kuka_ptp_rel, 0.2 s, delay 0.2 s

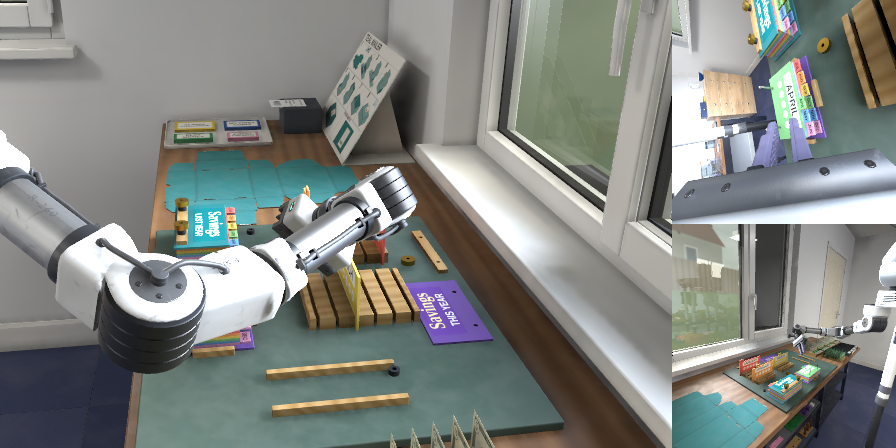R joints 48 67 -87 94 120 -99 -27, 628 111 141, -63 49 -60, 69 0 -72, 16. Torso joints 671. Base. Camera 540 -859 627, 17 90 -40, 98 -18 2

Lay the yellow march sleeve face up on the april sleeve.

PTP_REL {A1 -0.45, A2 1.03, A3 1.70, A4 1.19, A5 -4.95, A6 2.82, A7 -2.23}
